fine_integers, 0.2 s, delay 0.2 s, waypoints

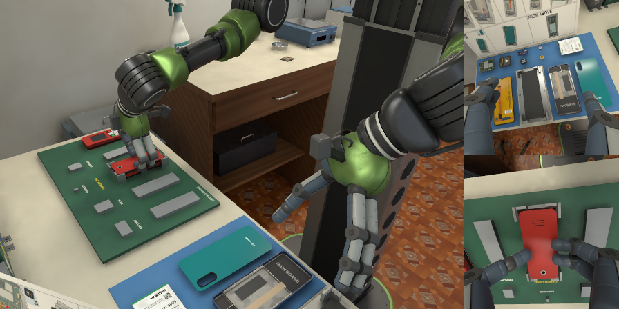R 471 -238 30, 0 -4 -100, 1 100 -4, 27, tips 0 -23 127, 12 21 128, -12 21 128. L 447 233 154, 57 2 -82, -25 -95 -19, 126, tips 0 75 145, 12 -74 147, -12 -74 147. Base. Camera 729 405 491, -54 -64 -55, -78 63 3
47127,-23751,2997,187,31391,-638,2689,0,-2279,12734,1152,2115,12831,-1151,2124,12837,44733,23261,15365,-28578,4577,-8972,12610,0,7519,14543,1152,-7409,14653,-1151,-7409,14653,0,0,0

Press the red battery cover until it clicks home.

46949,-23713,1201,270,31487,-418,2439,0,-2112,12834,1152,1966,12929,-1151,1973,12933,44820,23234,15363,-28594,4552,-8896,12610,0,7520,14542,1152,-7410,14652,-1151,-7410,14652,-45,30,0
